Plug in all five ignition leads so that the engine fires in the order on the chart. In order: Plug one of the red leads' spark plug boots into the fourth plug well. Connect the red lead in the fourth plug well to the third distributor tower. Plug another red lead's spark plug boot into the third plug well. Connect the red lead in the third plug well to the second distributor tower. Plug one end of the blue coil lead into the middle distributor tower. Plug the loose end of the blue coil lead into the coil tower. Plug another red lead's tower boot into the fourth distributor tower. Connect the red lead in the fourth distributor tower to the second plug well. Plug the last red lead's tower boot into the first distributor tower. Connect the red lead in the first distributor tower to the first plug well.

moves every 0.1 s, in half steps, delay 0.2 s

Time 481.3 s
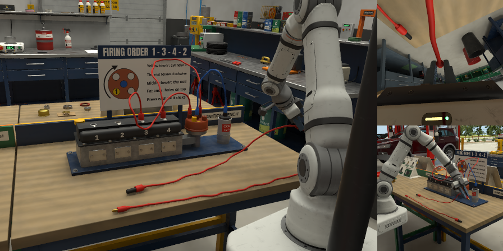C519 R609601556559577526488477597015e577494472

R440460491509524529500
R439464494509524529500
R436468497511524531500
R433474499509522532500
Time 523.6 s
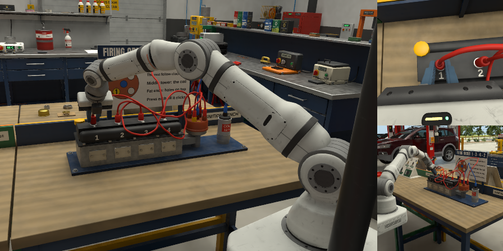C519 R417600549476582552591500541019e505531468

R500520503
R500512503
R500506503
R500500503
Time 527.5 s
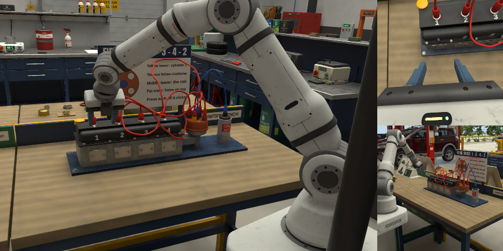C519 R434589512477583551591500541059e523501446

done
